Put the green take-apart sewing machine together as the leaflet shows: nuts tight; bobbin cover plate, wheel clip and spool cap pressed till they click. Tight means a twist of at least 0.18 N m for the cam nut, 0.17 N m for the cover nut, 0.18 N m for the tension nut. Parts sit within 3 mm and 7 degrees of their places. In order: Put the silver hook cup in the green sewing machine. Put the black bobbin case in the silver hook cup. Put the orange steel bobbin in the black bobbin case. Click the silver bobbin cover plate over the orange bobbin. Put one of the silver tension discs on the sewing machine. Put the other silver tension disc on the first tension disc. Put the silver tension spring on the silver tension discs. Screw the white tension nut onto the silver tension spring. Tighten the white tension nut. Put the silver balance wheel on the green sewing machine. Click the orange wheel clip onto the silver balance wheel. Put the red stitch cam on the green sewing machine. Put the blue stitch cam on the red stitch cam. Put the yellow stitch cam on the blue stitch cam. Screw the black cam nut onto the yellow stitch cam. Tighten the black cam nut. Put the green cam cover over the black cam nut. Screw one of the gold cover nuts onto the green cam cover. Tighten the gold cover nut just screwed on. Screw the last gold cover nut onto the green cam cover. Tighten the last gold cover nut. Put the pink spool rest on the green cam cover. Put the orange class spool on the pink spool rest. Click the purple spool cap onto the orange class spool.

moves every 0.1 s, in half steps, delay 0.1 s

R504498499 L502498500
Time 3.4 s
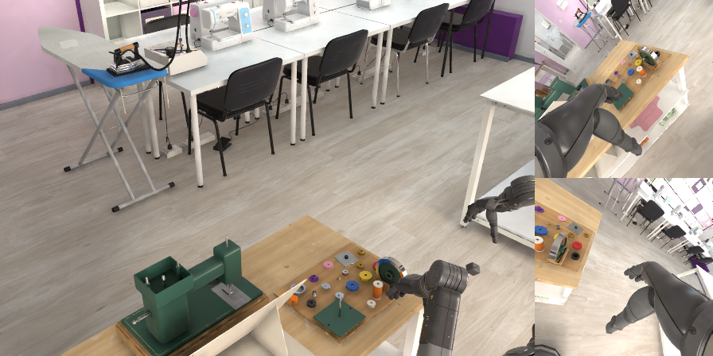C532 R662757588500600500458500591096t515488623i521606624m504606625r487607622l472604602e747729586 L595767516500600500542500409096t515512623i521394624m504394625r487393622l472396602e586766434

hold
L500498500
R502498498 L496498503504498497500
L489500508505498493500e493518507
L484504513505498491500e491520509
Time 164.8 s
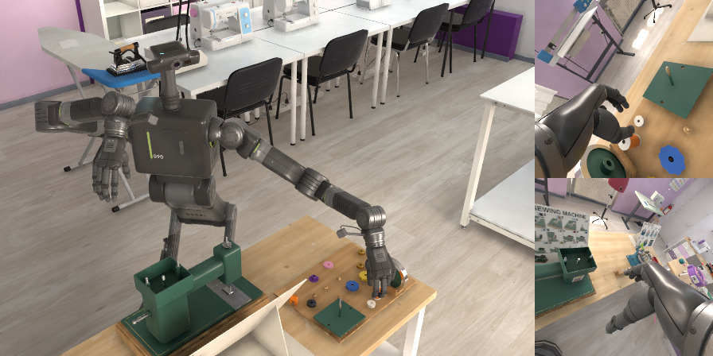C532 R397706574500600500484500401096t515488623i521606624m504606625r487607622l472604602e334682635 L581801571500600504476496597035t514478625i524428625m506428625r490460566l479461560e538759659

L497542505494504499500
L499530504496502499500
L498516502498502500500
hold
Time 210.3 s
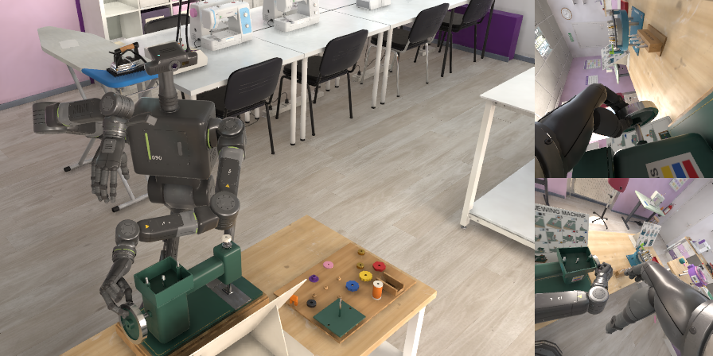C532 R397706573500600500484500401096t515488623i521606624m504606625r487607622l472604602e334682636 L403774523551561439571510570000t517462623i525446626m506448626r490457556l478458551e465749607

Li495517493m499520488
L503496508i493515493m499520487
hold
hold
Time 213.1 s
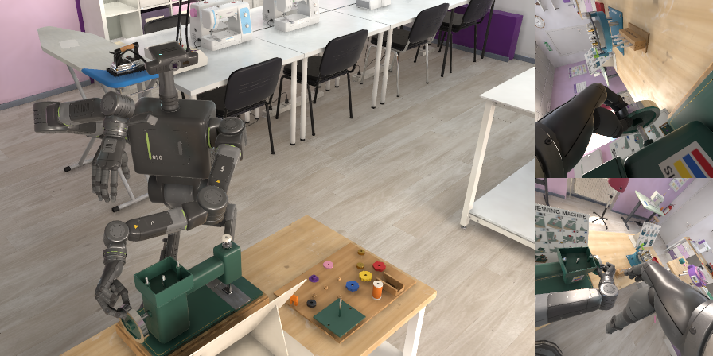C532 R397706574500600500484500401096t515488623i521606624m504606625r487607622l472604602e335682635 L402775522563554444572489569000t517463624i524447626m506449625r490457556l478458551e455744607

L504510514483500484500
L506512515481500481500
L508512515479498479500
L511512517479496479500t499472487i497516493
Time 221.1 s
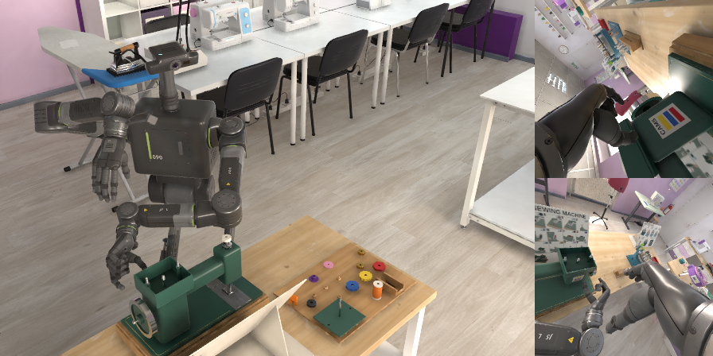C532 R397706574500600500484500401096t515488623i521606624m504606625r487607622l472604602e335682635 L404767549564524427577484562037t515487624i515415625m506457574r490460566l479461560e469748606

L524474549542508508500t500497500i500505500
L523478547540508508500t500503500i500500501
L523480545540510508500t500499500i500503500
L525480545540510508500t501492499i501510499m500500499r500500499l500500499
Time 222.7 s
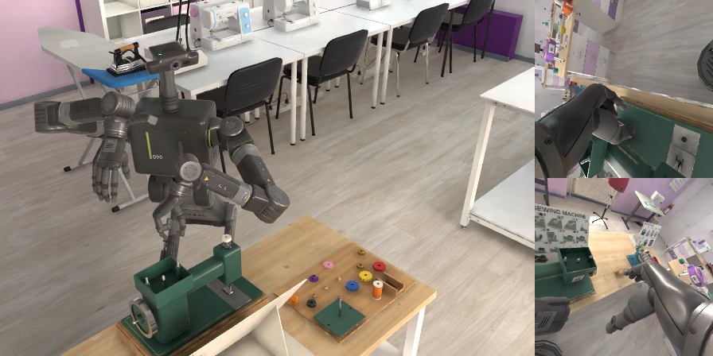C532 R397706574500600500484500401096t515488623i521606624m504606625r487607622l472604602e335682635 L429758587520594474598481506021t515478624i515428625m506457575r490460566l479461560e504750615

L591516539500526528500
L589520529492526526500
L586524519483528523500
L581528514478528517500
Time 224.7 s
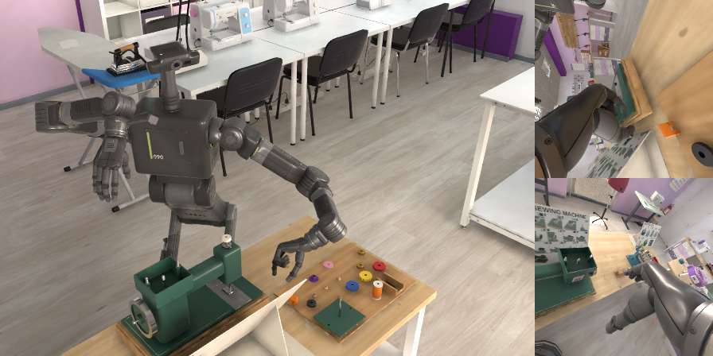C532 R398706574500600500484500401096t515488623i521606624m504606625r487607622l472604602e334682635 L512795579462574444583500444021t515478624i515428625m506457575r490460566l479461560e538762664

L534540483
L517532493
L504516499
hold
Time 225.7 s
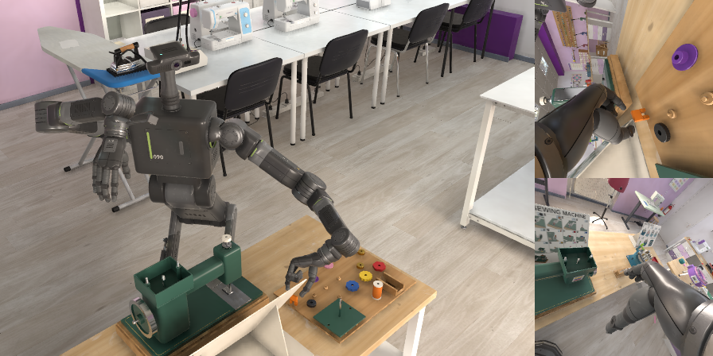C532 R397706574500600500484500401096t515488623i521606624m504606625r487607622l472604602e334682635 L521805575463575445583500444021t515478624i515428625m506457575r490460566l479461560e535763658

hold
hold
hold
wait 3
L496506503
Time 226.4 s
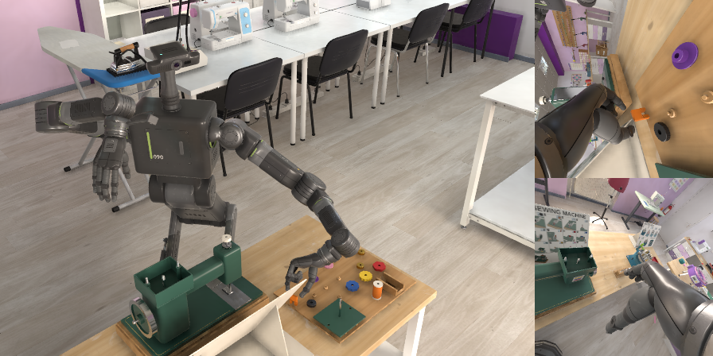C532 R398706574500600500484500401096t515488623i521606624m504606625r487607622l472604602e334682635 L521805575463575445583500444021t515478624i515428625m506457575r490460566l479461560e535763657

L497514505
L497520505
L498520502
L498518502
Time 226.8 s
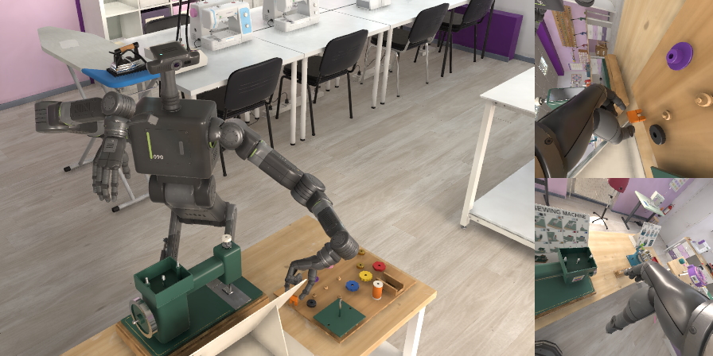C532 R398706574500600500484500401096t515488623i521606624m504606625r487607622l472604602e334682635 L520808575463575445583500444021t515478624i515428625m506457575r490460566l479461560e534764657

L498512502
hold
L498500502
hold
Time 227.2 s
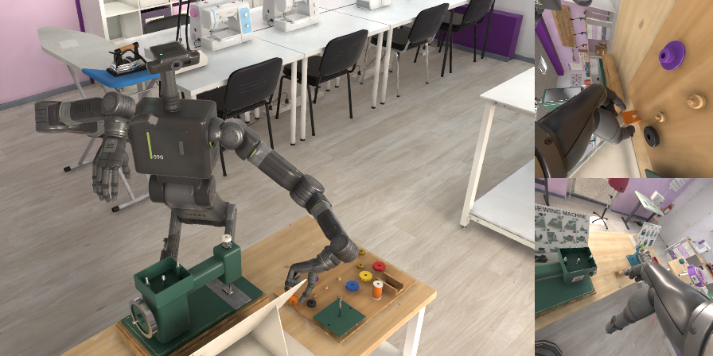C532 R398706574500600500484500401096t515488623i521606624m504606625r487607622l472604602e334682635 L520811575463575445583500444021t515478624i515428625m506457575r490460566l479461560e534765657

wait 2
Lt500494500i500505500
Lt499488500i500510500
Lt500488500i501511500
Lt500497499i500503499l500500499
Lt502486495i502514495m500500498r500500498l500499498
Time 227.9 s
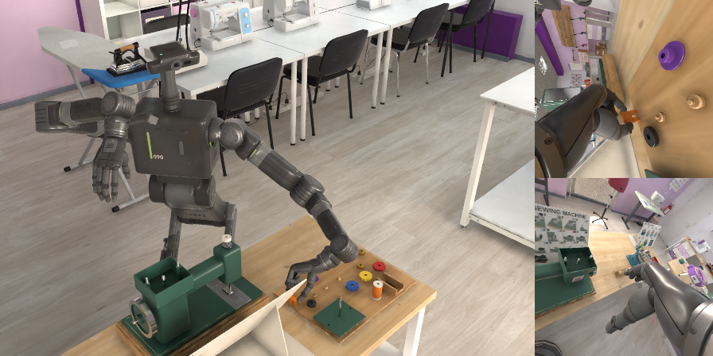C532 R398706574500600500484500401096t515488623i521606624m504606625r487607622l472604602e334682635 L520811575463575445583500444011t515471625i515434626m506457574r490460566l479461560e533765657

Lt503474490i504525490m500500497r500500497l501500497
Lt504468486i506530487l501499497
Lm500500497r500500497
Lt504469487i506530487m500500497r500500497l501500498
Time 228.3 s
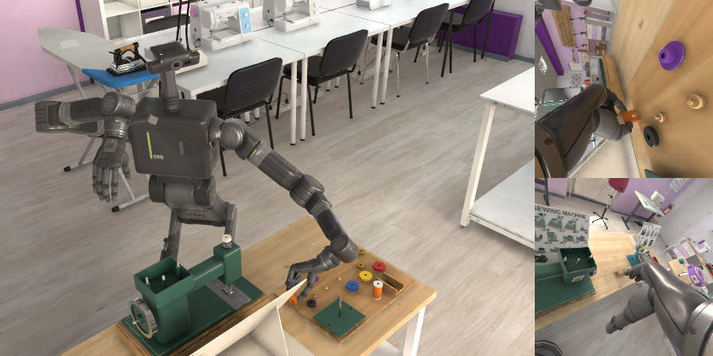C532 R398706574500600500484500401096t515488623i521606624m504606625r487607622l472604602e334682635 L520811575463575445583500444009t515470624i515435625m506457572r490460564l479461557e534765657

Lt503469487m500500497r500500497l500500498
Lm500500497r500500497l500500498
hold
Lm500500497r500499497l500499498
L498496502
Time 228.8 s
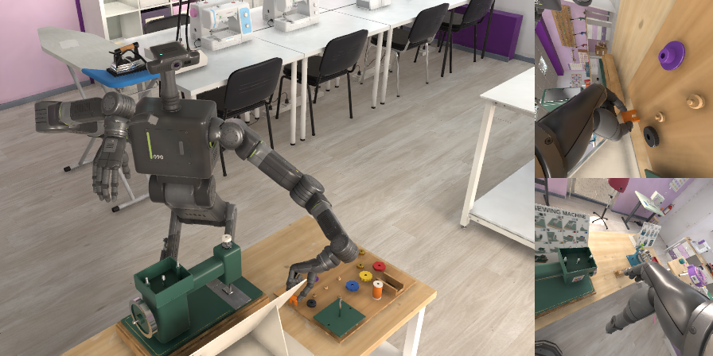C532 R398706574500600500484500401096t515488623i521606624m504606625r487607622l472604602e334682635 L520811575463575445583500444009t515469624i515435625m507456568r490460560l479460554e534765657

R499486504e504490501 L498486502m500500497r500499498l500499498e496496501
R499470504e505474503 L498470500e488488498
R499450504e507458507 L498450500498500500500m500499498r500499498l500499498e483478497
R497442505e509452507 L498440502e483472495
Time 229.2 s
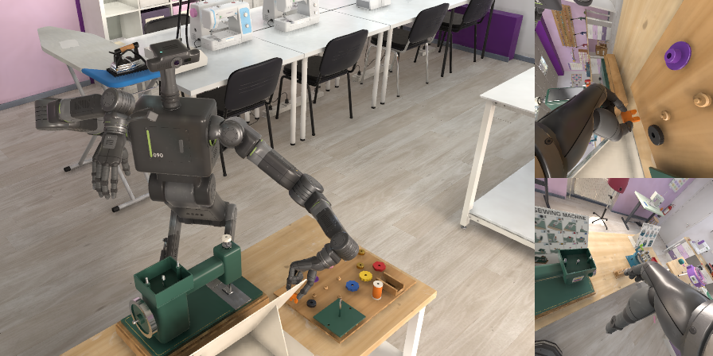C532 R398702574500600500484500401096t515488623i521606624m504606625r487607622l472604602e335680636 L520807575463574444583500444009t515469624i515435625m507456564r490459558l478459552e533765657

R497450505e507454505 L498448502e485468496
R498456502e505456503 L498456502m500499499r499498499e487466494
R498460500e504458501 L498460502e487466494
R498458500e504458501 L498456502e487464494
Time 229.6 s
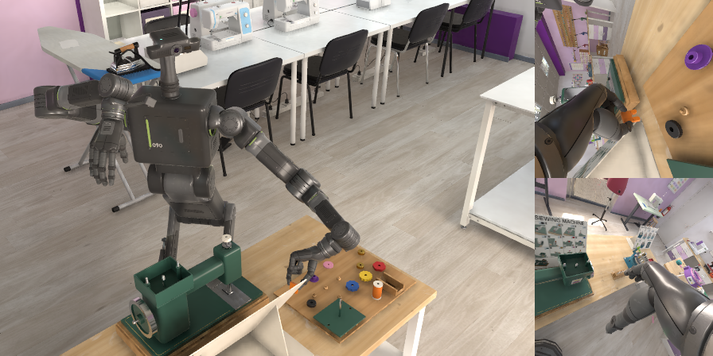C532 R397692574500600500484500401096t515488623i521606624m504606625r487607622l472604602e336671637 L520798575463574444583500444009t515469624i515435625m507455563r490458556l478458551e530758656

R498466500e502460500 L498462502e487464494
R498480500e500474498 L496478503e487476494
Le491492495
hold
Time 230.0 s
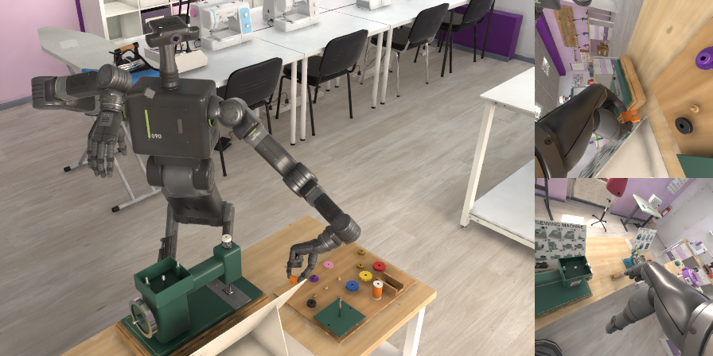C532 R398687574500600500484500401096t515488623i521606624m504606625r487607622l472604602e336663637 L520792575463574444583499444010t515469624i515435625m507455563r490457556l478458551e527752655

hold
hold
hold
B501498502
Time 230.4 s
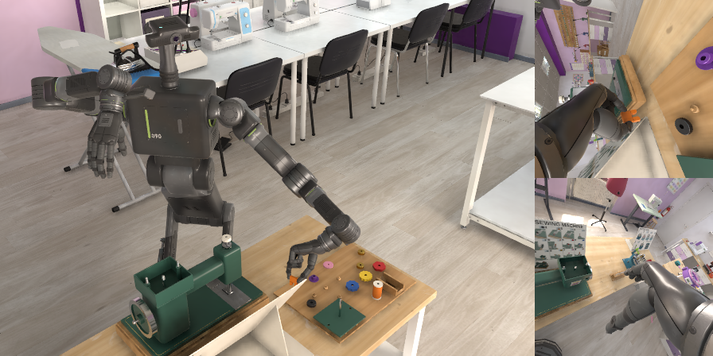C532 R398687574500600500484500401096t515488623i521606624m504606625r487607622l472604602e336663637 L520792575463574444583500444010t515469624i515435625m507455563r490457556l478458551e527752655

B506491509
B514479521
B522467533
B529458543
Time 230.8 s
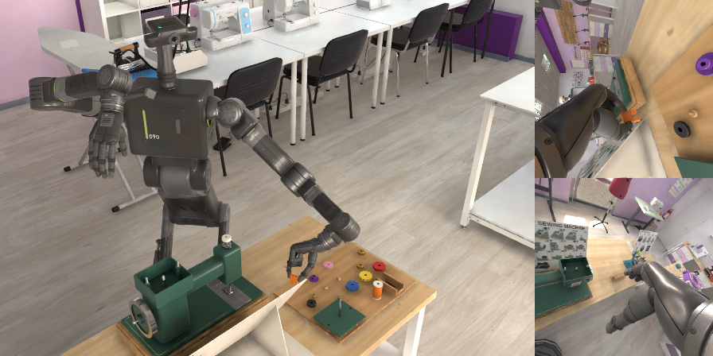C532 R398687571500600500488500401096t515488623i521606624m504606625r487607622l472604602e333663633 L520792577465574443585500447010t515469624i515435625m507455563r490457556l478458551e524752656

B534451550
B536449553
B536449553
B533454548
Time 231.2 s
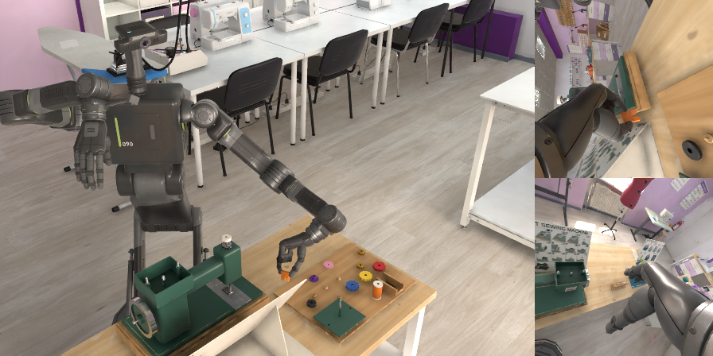C532 R392687558501600500502500400096t515488623i521606624m504606625r487607622l472604602e321663612 L513792582474574438592499460010t515469624i515435625m507455563r490457556l478458551e508752661

B528460542
B521469532
B513481520
B506491509
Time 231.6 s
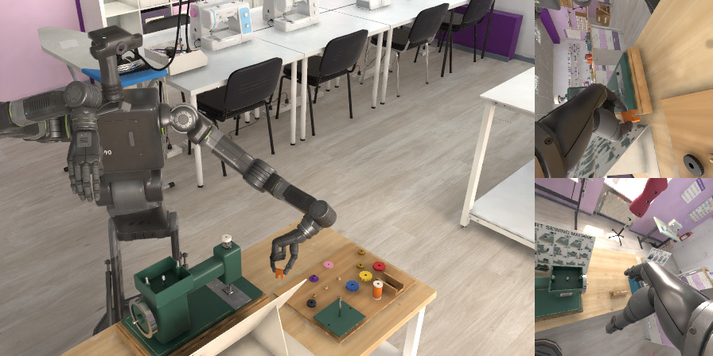C532 R391687547500600501513500401096t515488623i521606624m504606625r487607622l472604602e315663592 L509792584481574436596499471010t515469624i515435625m507455563r490457556l478458551e493752663

B503490509
B505479518
B510465531
B515453540
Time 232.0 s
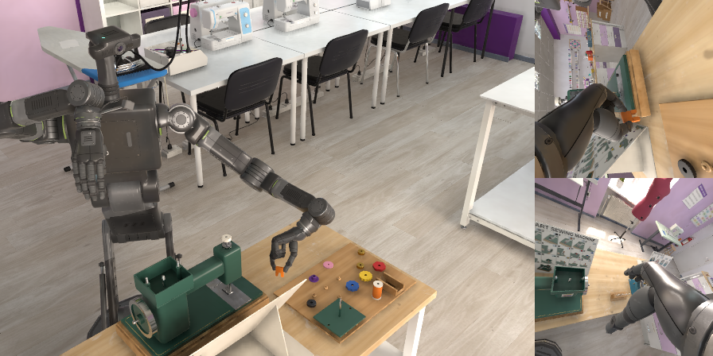C532 R394687548499600500518500402096t515488623i521606624m504606625r487607622l472604602e313663587 L509793589483574435597500475010t515469624i515435625m507455563r490457556l478458551e488752665

R474502488 L483492493502500498500 B518444547
B520440551
B519440552
B518444549
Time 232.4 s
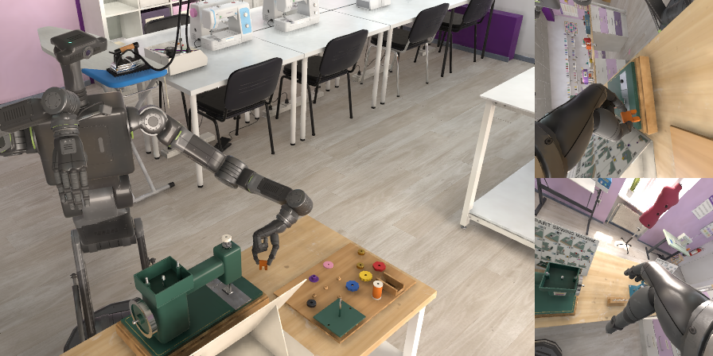C532 R385687538501600500531500405096t515488623i521606624m504606625r487607622l472604602e303663569 L494791595493574434599499488010t515469624i515435625m507455563r490457556l478458551e468753669

B515453542
B512463533
B507476521
B503489509
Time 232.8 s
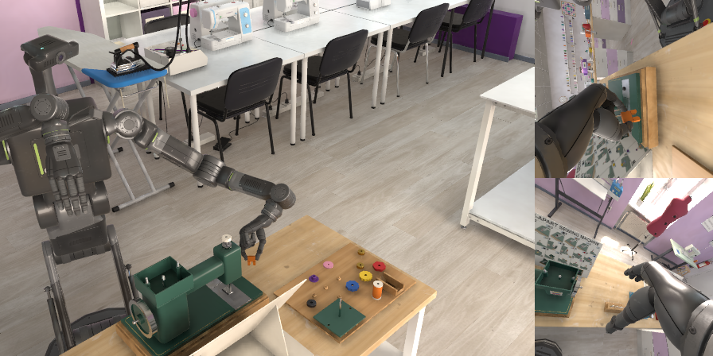C532 R384687532500600501541500409096t515488623i521606624m504606625r487607622l472604602e298663552 L485792601500575433600499500010t515469624i515435625m507455563r490457556l478458551e449752671

hold
hold
hold
hold
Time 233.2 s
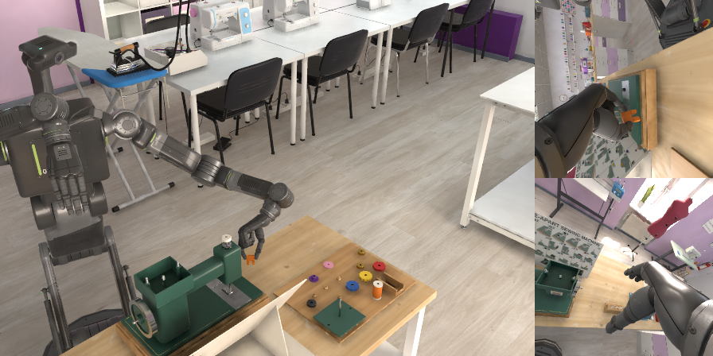C532 R385687533500600500542500409096t515488623i521606624m504606625r487607622l472604602e298663550 L486792602501574433600500500010t515469624i515435625m507455563r490457556l478458551e446752671

hold
hold
hold
hold
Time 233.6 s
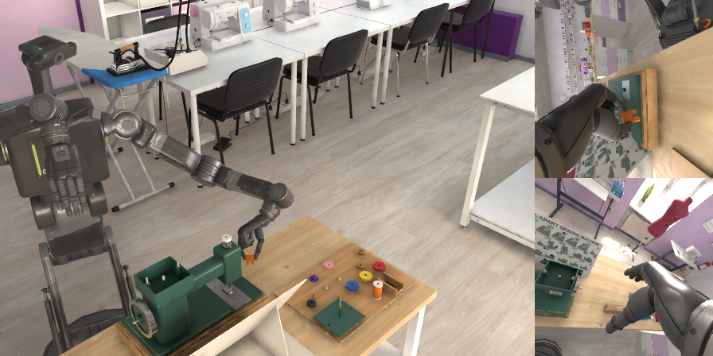C532 R384687531500600500542500409096t515488623i521606624m504606625r487607622l472604602e297663549 L485792601501574433600499500010t515469624i515435625m507455563r490457556l478458551e446752671

hold
hold
L486484498
L473468496
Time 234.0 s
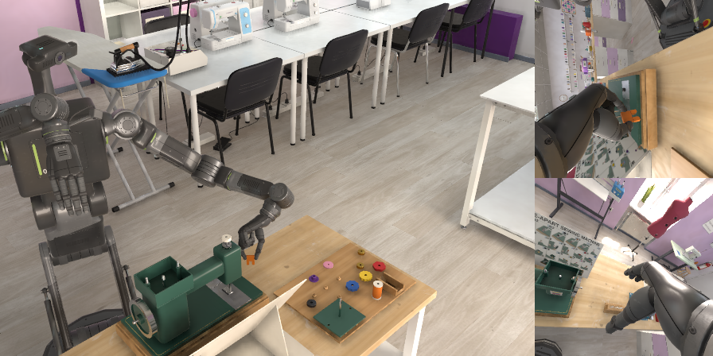C532 R384687532500600500542500409096t515488623i521606624m504606625r487607622l472604602e297663550 L485792602501574433600500500010t515469624i515435625m507455563r490457556l478458551e446752671

L458452492
L448440488e496498539
L434430482e498494541
L424422477
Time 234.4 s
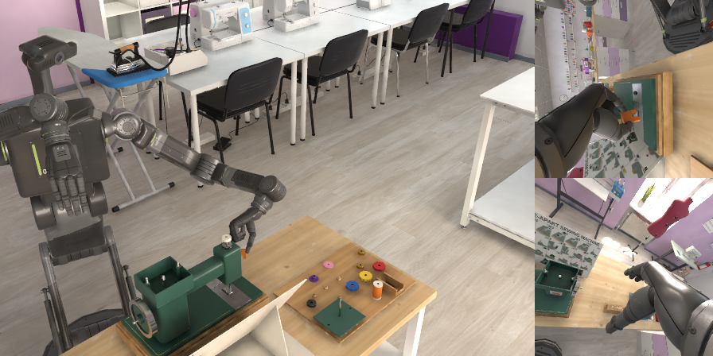C532 R384687532500600500542500409096t515488623i521606624m504606625r487607622l472604602e297663549 L477783599501575433600499501010t515469624i515435625m507455563r490457556l478458551e444753676

L417418472
L415420471
L416422466
L416422464
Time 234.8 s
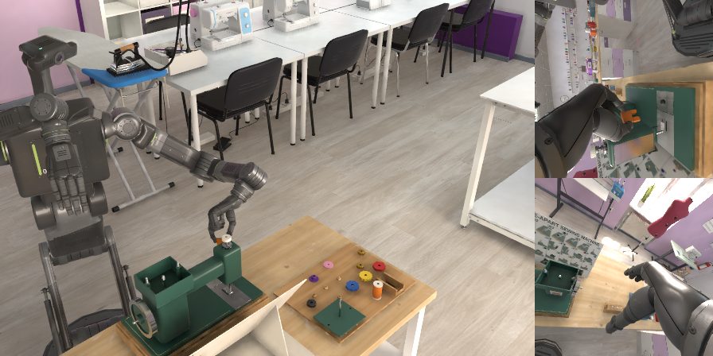C532 R384687532500600500542500409096t515488623i521606624m504606625r487607622l472604602e297663550 L461767594501575434600499501010t515469624i515435625m507455563r490457556l478458551e443753681

L415422460
L415426459
L414428453
L415430450498498500500
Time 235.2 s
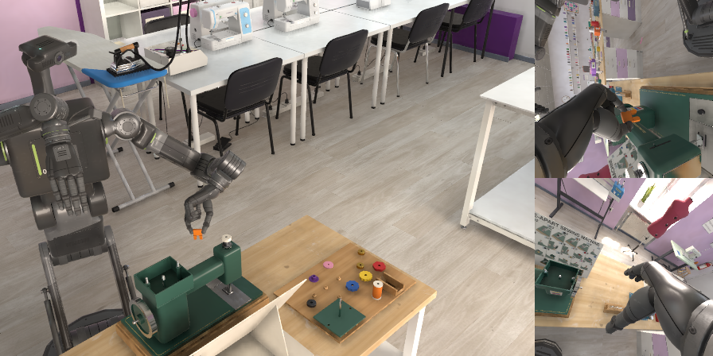C532 R384687532500600500542500409096t515488623i521606624m504606625r487607622l472604602e297663550 L444752586501575434600499501010t515469624i515435625m507455563r490457556l478458551e445753676

L419432446497488496500
L421438447497476490500
L427446448496468486500
L434454450494464487500
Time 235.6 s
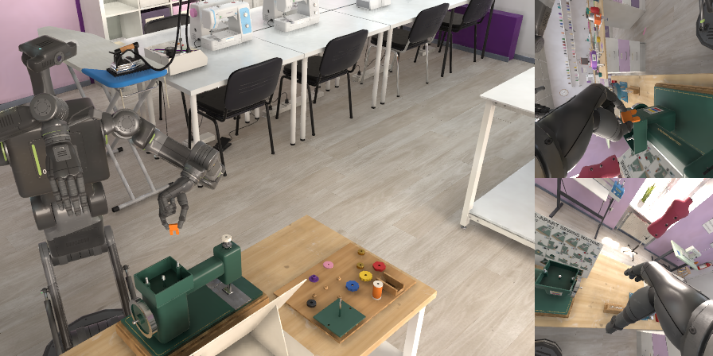C532 R384687532500600500542500409096t515488623i521606624m504606625r487607622l472604602e297663550 L429740575512574434599495511010t515469624i515435625m507455563r490457556l478458551e447750665

L442460450492462487500
L446464452490460489500e491496427
L450468451490462489500e484498420
L454472450489462492500e477496415
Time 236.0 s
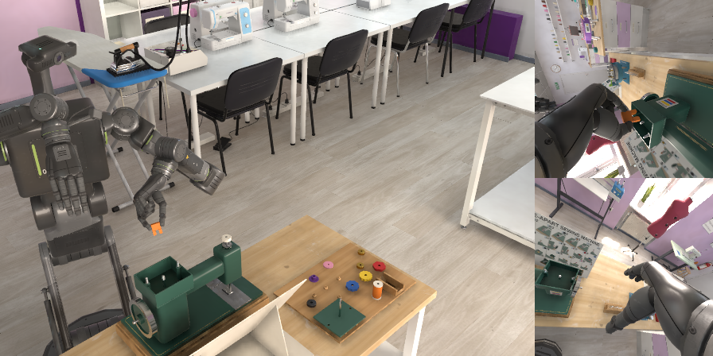C532 R384687532500600500542500409096t515488623i521606624m504606625r487607622l472604602e298663550 L419732565535569437592488537010t515469624i515435625m507455563r490457556l478458551e448748652

L458476450489462492500e473494417
L462480451489460494500
L464482449489460494500
L468486448489460496500
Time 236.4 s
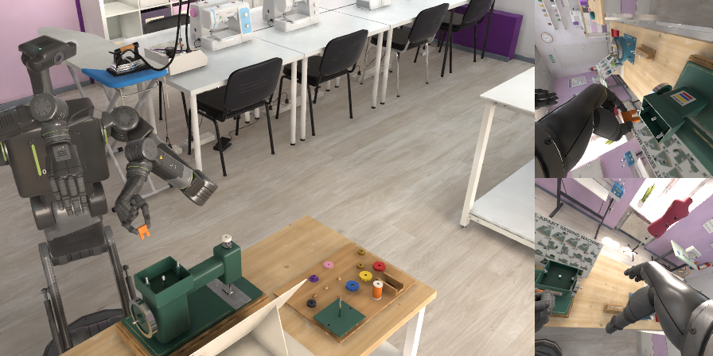C532 R384687532500600500542500409096t515488623i521606624m504606625r487607622l472604602e298663550 L412728555555563444578487561010t515469624i515435625m507455563r490457556l478458551e443747635

L470490448490462498500
L474494449490462500500
L478500449490462500500
L482506448490460502500
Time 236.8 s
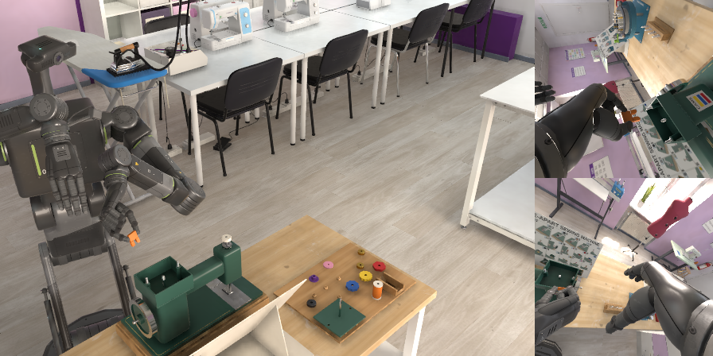C532 R384687532500600500542500409096t515488623i521606624m504606625r487607622l472604602e298663550 L407727545569559457558491581010t515469624i515435625m507455563r490457556l478458551e434745621

L486512451490460503500
L490514451490460503500
L495520454492460503500
L495524456493462505500
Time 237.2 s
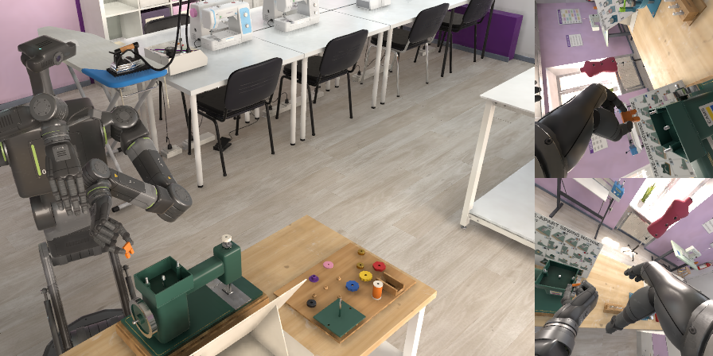C532 R384687532500600500542500409096t515488623i521606624m504606625r487607622l472604602e298663550 L406729535577558474534497594010t515469624i515435625m507455563r490457556l478458551e424745611

L498528462493462507500
L500530464493462507500
L503532467495462507500
L503536469495462507500
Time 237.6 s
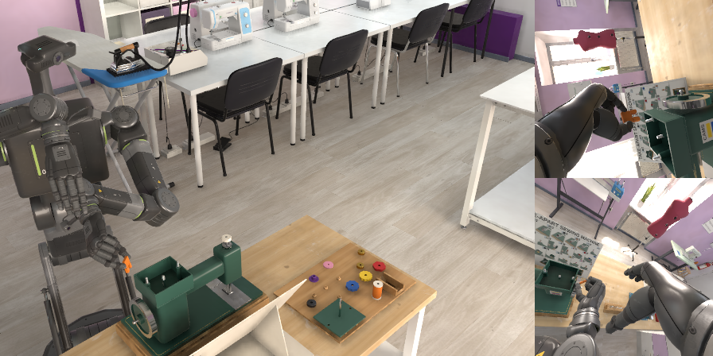C532 R384687532500600500542500409096t515488623i521606624m504606625r487607622l472604602e298663550 L406736527579561493507502600010t515469624i515435625m507455563r490457556l478458551e415745605

L504538473495462507500
L505540477495460509500
L503542481495462509500e468482477
L503544483497462509500e480470475
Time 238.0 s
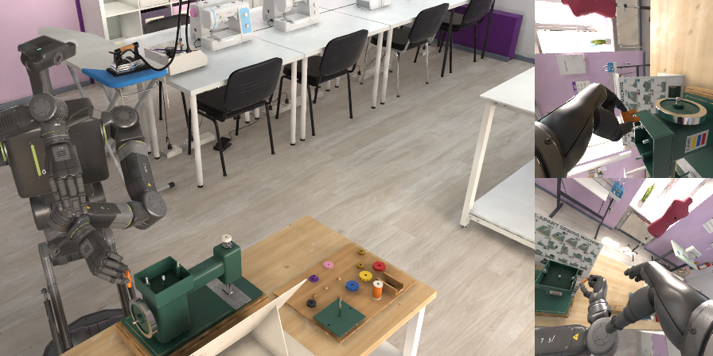C532 R384687532500600500542500409096t515488623i521606624m504606625r487607622l472604602e298663550 L407744523574566513480504598010t515469624i515435625m507455563r490457556l478458551e406744600

L506546485497462509500e486462474
L508550485498460510500e480462473
L508552487498462510500e474466476
L507554491500464510500e466470477
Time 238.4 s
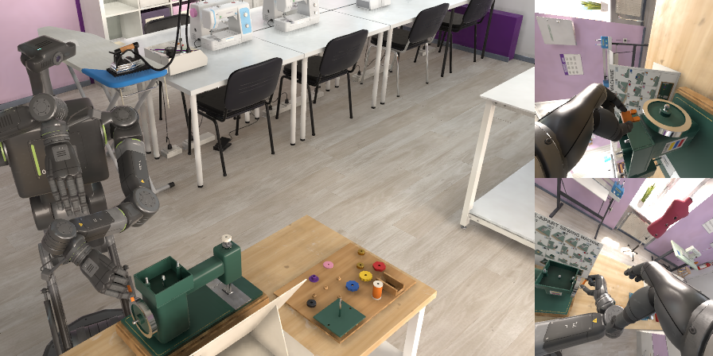C532 R384687531500600500542500409096t515488623i521606624m504606625r487607622l472604602e298663550 L407754520564570531454504589010t515469624i515435625m507455563r490457556l478458551e402738595

L503550495500468510500e467474481
L502544498499474508500e469476484
L502538500499482506500e480480487
L502532500499488504500e484484490
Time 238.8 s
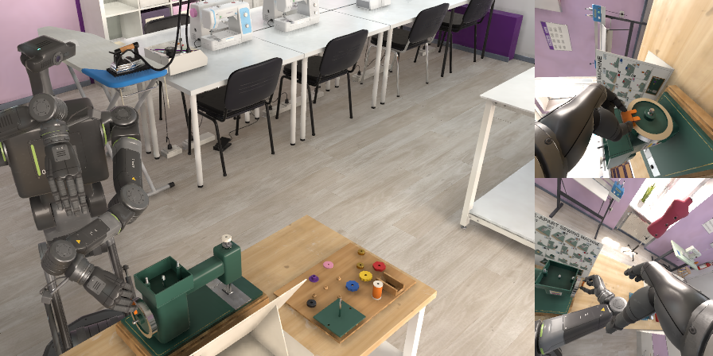C532 R384687531500600500542500409096t515488623i521606624m504606625r487607622l472604602e297663550 L408764519552574543436500577010t515469624i515435625m507455563r490457556l478458551e396732591

L502520502500494502500
hold
hold
hold
hold
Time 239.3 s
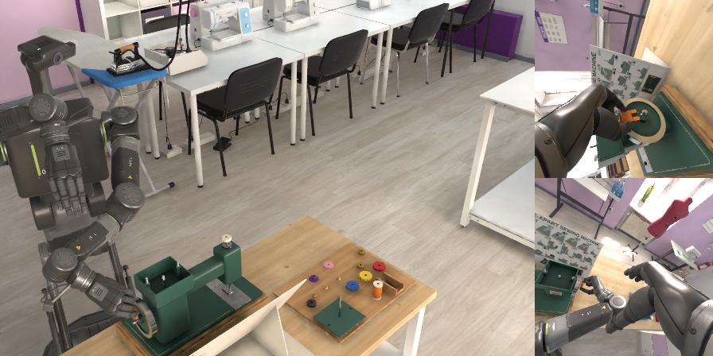C532 R384687531500600500542500409096t515488623i521606624m504606625r487607622l472604602e297663550 L408768519549574545433499574010t515469624i515435625m507455563r490457556l478458551e394730590

L501498504
L501498506
hold
L501498504
hold
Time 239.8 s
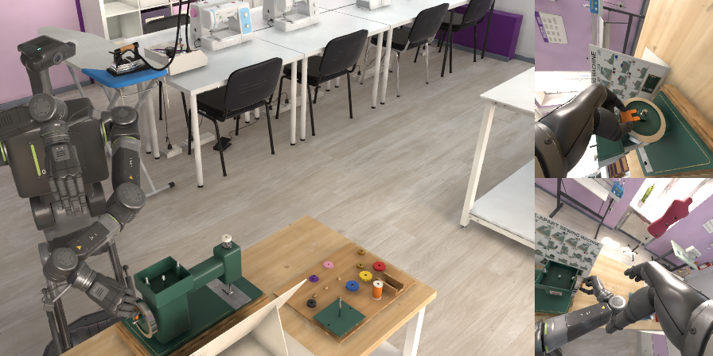C532 R384687531500600500542500409096t515488623i521606624m504606625r487607622l472604602e297663550 L408768519549574545433499574010t515469624i515435625m507455563r490457556l478458551e394731590

L500498502
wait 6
L498500500502504500500
L498502500e502492498
L500504500502504502500e506490499
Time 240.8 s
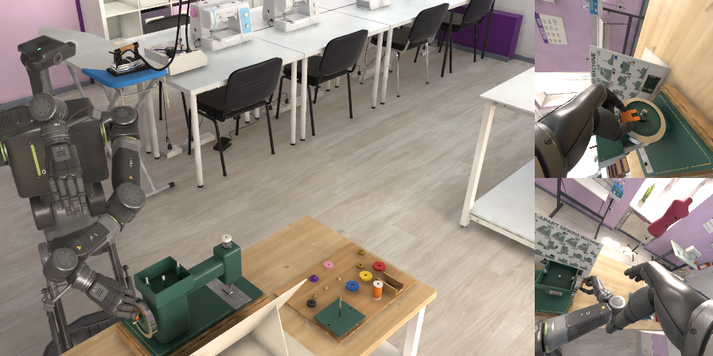C532 R384687532500600500542500409096t515488623i521606624m504606625r487607622l472604602e297663550 L408769519550574545434499575010t515469624i515435625m507455563r490457556l478458551e394731590

L502506502e506494499
L501510504e502498500
L501510504e500498500
L503506504e504494501
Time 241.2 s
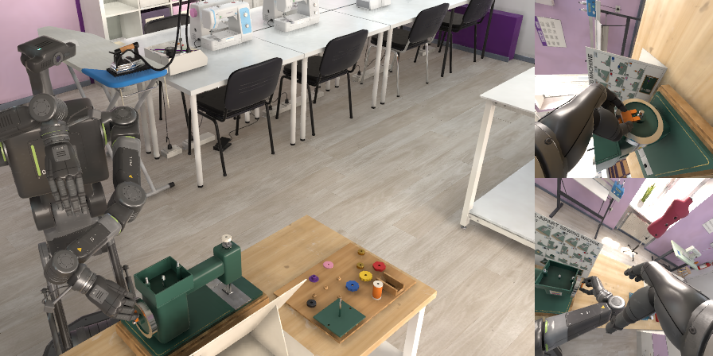C532 R384687531500600500542500409096t515488623i521606624m504606625r487607622l472604602e297663550 L408771519550574545435498576010t515469624i515435625m507455563r490457556l478458551e395730590

L505504505e506496501
L505500505e508496501
L503500506e506496499
Le502494498
